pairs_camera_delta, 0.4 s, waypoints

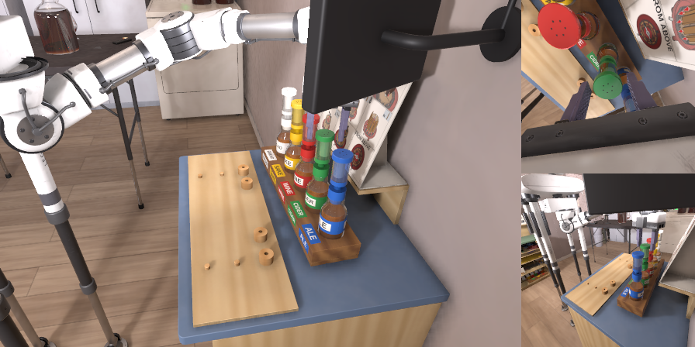R 140 -86 773, 0 83 56, 99 8 -12, 55. Base. Camera 606, 1 -83 -56

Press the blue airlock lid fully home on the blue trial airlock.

position x=-7 y=-23 z=-16 grip=+25 | base forward=+0 left=+0 turn_left=+0.0
